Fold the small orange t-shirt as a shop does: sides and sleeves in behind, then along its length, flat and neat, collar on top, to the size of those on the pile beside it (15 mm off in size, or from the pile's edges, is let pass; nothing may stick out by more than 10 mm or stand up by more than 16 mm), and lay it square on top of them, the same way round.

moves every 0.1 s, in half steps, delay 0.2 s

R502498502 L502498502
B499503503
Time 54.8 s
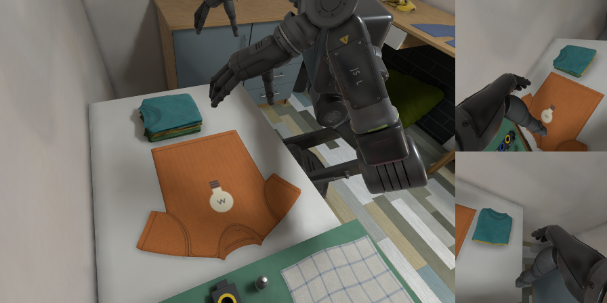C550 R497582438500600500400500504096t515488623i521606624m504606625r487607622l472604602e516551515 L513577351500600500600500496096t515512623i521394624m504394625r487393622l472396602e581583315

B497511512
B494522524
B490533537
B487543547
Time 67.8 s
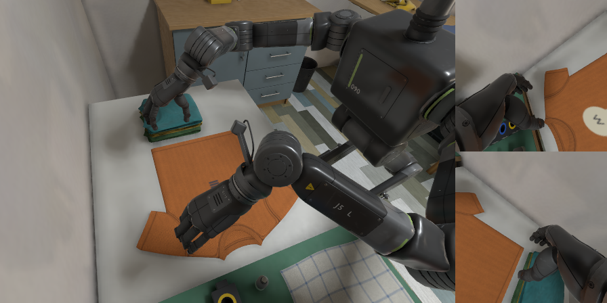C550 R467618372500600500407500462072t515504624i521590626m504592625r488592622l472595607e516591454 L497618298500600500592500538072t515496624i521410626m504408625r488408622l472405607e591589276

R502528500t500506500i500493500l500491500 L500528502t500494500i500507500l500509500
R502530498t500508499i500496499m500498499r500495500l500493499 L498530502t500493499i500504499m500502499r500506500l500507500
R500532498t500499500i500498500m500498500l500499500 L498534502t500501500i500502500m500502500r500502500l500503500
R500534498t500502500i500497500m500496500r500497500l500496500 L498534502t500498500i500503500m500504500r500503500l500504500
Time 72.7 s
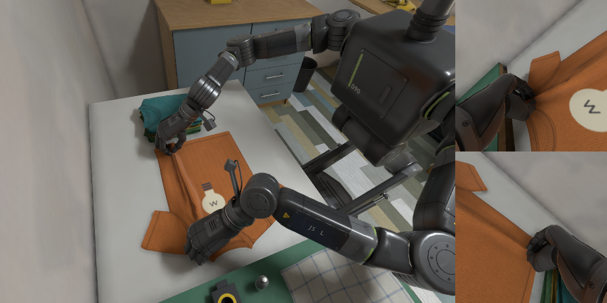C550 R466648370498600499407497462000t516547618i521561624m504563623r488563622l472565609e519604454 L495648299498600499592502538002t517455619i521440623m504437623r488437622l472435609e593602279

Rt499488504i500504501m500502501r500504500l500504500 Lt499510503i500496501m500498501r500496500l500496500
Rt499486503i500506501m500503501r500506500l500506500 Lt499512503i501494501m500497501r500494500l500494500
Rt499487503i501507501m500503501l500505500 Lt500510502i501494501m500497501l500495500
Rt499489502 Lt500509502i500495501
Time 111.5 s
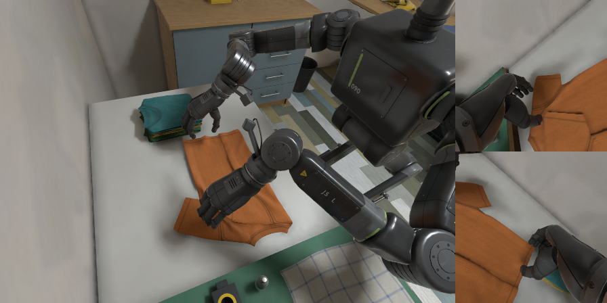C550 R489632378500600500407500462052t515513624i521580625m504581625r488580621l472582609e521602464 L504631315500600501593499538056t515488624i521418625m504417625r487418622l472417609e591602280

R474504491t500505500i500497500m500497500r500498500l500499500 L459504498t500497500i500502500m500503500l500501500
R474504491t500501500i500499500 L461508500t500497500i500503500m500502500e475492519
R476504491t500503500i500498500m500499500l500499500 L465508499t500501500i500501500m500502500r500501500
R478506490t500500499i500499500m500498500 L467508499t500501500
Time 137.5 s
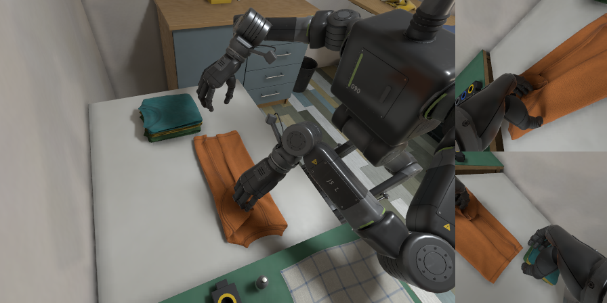C550 R500613390500600500417500444043t515518624i521576625m504576625r487577622l472578610e523594477 L528642332516599506591483537065t515493624i521414625m504414625r487413622l472411609e594610281

L531498512
L531498512
L531496512
L531496514
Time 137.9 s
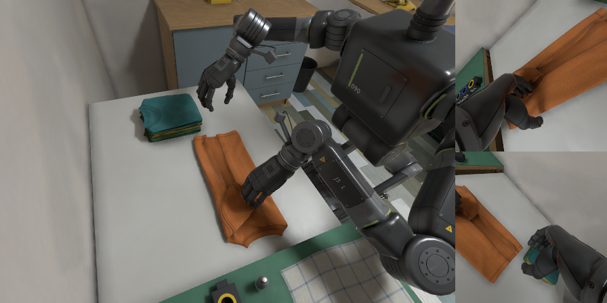C550 R500613390500600500417500444043t515518624i521576625m504576625r487577622l472578610e523594477 L534642335516599506591483537065t515493624i521414625m504414625r487413622l472411609e596611280

L527494513
L522492510
L518488507
L513484505500502500500e497488495
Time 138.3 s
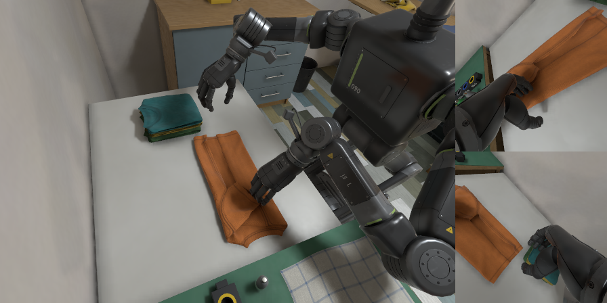C550 R500613390500600500417500444043t515518624i521576625m504576625r487577622l472578610e523594477 L539642337516599506591483537065t515493624i521414625m504414625r487413622l472411609e598612280

L509480504500504500500e494480493
L507478505500504500500e494476491
L507476503500504502500e494474491
L505476503500504502500e494474491
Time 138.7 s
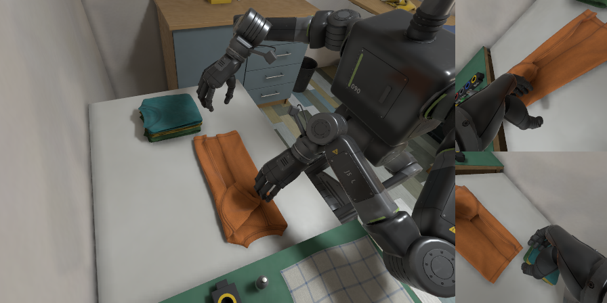C550 R500613390500600500417500444043t515518624i521576625m504576625r487577622l472578610e523594477 L542639338516599506592483536065t515493624i521414625m504414625r487413622l472411609e597610279

L502476502500506502500e495480495
L502478502e494484499
L502486502
hold
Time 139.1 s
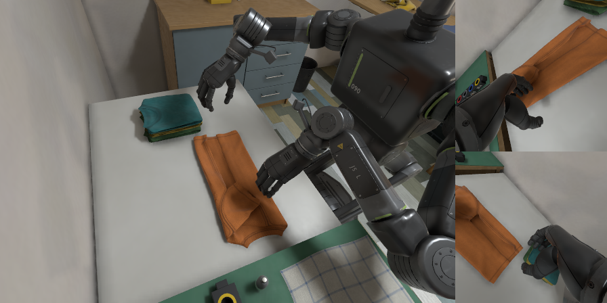C550 R500613390500600500417500444043t515518624i521576625m504576625r487577622l472578610e523594477 L542634338515599506593484533065t515493624i521414625m504414625r487413622l472411609e596605278

hold
hold
R500498498500494500500 L499494506498506500500t500499500i500501500r500501500l500498499
R497500496500488500500 L497492513498512502500t500497500i500502500m500502500r500502500l500501500
R493500497500486500500 L494488520498518502500t500494500i500503500m500501500l500502500
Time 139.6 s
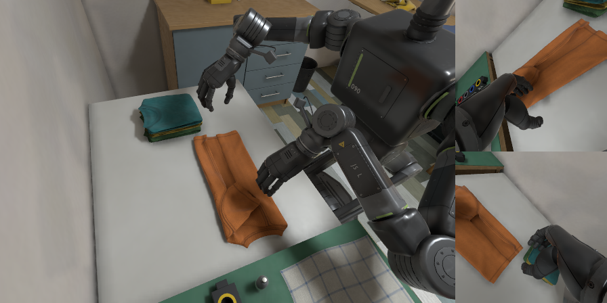C550 R500613390500600500417500444043t515518624i521576625m504576625r487577622l472578610e523594477 L542633339515599506593484532065t515493624i521414625m504414625r487413622l472411609e596604278

R493502497500484500500m500499500 L492488520498518502500t500497500m500502500r500502500l500499499
R493502497500482500500 L490488522499520504500t500497500i500502500r500502500l500500499
R493502495500480500500 L491488524501520504500t501492500i500505500m500503500r500504500l499501499
R493502495498478500500 L491486524501522504500t500500501i500501500m501500500r500503500l499498499
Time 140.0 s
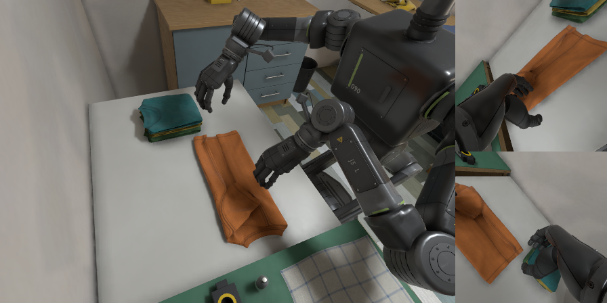C550 R499614389500600500424500435043t515518624i521576625m504576625r487577622l472578610e523594478 L540631342514599503597486522058t515489624i521416625m504415625r487415622l473416611e593603279

R493504495498478500500r500499500 L489486527501524504500t500495500i500503500m500502500r500503500l499500498
R491504496498478502500t500501500i500499500 L487486527499526504500t500501500i500501500m500502500l499493498
R491502496500476502500t501500500i499500500l500499500 L486488531501526504500t500498499m500501500r500503500l499499498
R491504494500474500500t501504500i500498500m500499500r500499500 L486488531501526504500t500493499i500505500m500502500l500502499
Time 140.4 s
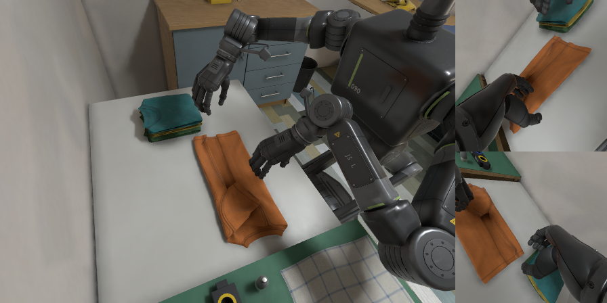C550 R497615388500600499434500425043t515518624i521576625m504575625r487576622l472578610e524595479 L538629347512599501599488506051t515485625i521420625m504417625r487419622l473418611e591602280

R491506494498474500500t500501500i500499500 L486490531501526504500t500499500i500503500m500505500r500503500l500503500
R491506494498474500500t500504500i500497500m500499500 L485492534500528502500t500497500m500502500l500503500
R491506496498474500500t500499500i500499500r500499500 L485494534500530502500t500493500i500504500m500503500r500502500l500503500
R493506493498472500500t500499500 L483496534500530502500t500501500i499500500m500500501
